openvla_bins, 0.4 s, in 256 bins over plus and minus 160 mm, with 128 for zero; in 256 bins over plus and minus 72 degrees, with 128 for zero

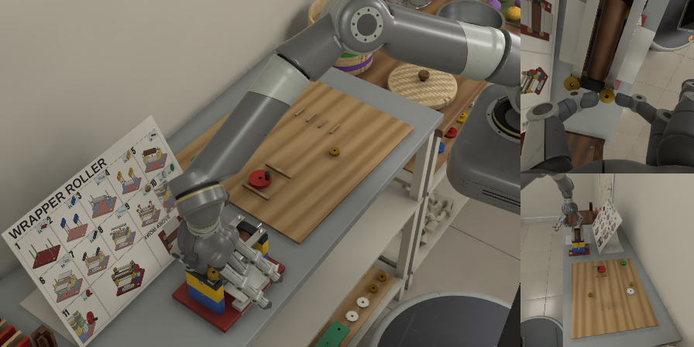R -92 200 1562, 5 61 79, 92 27 -27, 25, tips 0 -25 158, 30 122 159, 0 22 160, -30 123 159. Base. Camera 1397, -2 -70 -71

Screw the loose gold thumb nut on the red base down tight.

128 128 128 128 128 129 7 128 132 128 128 129 127 128 124 128 128 129 127 128 128 128
